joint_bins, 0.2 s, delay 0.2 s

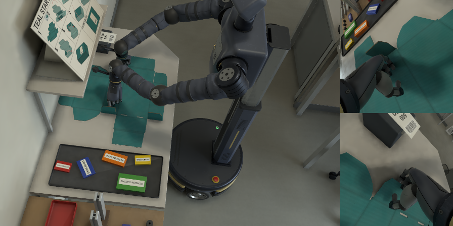R joints 56 18 -79 59 49 -86 134, 584 -154 7, 0 33 -94, 1 -94 -33, 22, tips 17 21 106, 17 72 108, 6 43 74, -10 40 66, -21 39 59. L joints 53 -2 -66 43 33 -91 134, 587 49 7, 1 -29 -96, 1 -96 29, 22, tips 17 -21 106, 16 -73 107, 6 -43 74, -10 -40 66, -22 -40 59. Torso joints 773. Base. Camera 330 1092 1531, -3 -55 -83, -99 -10 10

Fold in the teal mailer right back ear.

131 132 136 141 142 127 129 59 128 128 128 128 128 128 128 128 128 128 128 128 128 128 128 128 128 128 127 128 129 127 62 128 128 128 128 128 128 128 128 128 128 128 128 128 128 128 129 128 128 128
